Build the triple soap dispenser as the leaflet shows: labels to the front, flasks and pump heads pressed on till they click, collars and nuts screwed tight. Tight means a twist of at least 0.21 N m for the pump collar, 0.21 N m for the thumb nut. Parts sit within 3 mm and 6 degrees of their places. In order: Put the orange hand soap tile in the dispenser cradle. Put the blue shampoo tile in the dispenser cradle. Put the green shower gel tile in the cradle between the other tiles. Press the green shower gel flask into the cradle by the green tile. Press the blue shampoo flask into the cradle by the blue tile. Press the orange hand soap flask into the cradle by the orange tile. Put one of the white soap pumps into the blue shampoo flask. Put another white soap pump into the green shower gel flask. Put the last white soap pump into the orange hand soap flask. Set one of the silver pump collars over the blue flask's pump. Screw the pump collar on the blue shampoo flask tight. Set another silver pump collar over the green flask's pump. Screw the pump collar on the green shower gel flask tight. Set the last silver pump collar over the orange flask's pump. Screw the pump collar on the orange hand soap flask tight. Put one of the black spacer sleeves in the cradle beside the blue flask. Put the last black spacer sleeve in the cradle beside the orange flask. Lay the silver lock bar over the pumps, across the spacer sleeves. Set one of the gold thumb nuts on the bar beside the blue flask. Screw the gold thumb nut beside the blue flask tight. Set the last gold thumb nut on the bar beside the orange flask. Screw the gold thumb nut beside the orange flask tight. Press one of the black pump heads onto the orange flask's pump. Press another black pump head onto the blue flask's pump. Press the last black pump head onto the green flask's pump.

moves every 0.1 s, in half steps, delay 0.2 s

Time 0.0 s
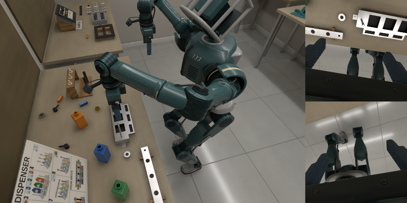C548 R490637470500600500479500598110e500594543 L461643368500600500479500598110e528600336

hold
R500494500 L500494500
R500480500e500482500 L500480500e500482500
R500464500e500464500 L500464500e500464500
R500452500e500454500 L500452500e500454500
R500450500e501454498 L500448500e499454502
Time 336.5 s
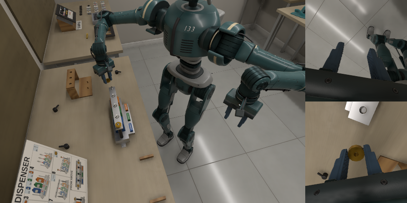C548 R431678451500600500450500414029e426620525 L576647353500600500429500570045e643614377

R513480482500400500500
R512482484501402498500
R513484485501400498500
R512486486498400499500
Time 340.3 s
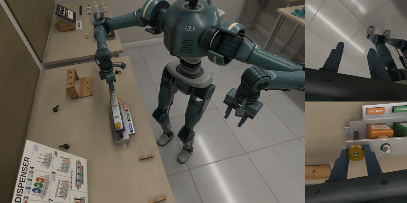C548 R438679436499600499522500402029e424625509 L576647353500600500429500570045e643614377

R499506497499614502500
R499506497499616502500e502508497
R499506497499616502500
R499506497500614500500
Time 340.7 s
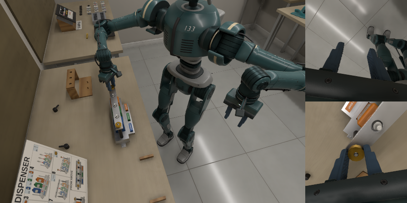C548 R438679436499600500442500419029e424627509 L576647353500600500429500570045e643614377

R499506497500614500500
R499506497500616500500
R498506499499616502500
R498506499499614502500
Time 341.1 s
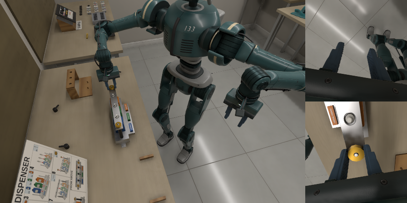C548 R438680436500600501401500489029e425630509 L576647353500600500429500570045e643614377

R498506499500614500500e503508502
R498506499500614500500
R498506499500616500500
R498506499502614501500
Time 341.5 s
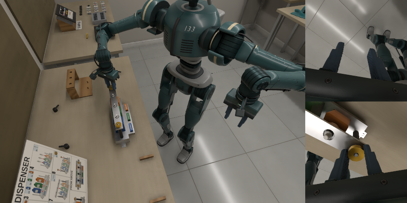C548 R438680436501600501426500567029e426632509 L576647353500600500429500570045e643614377

R500506500502616501500
R500506500499616502500
R500506500499614502500e504510505
R500504500500614500500
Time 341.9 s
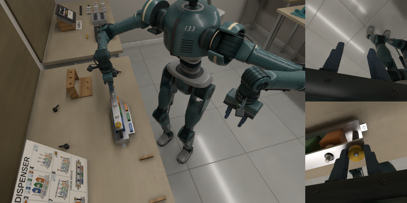C548 R438680436502600500500500600029e427635510 L576647353500600500429500570045e643614377

R501504498500612500500
R501504498502592501500
R501504498500566500500
R501504498500536500500
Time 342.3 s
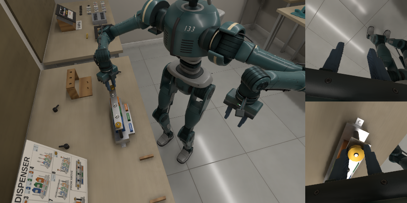C548 R438680436501600499573500569029e428638510 L576647353500600500429500570045e643614377

hold
R501504498500504500500
hold
hold
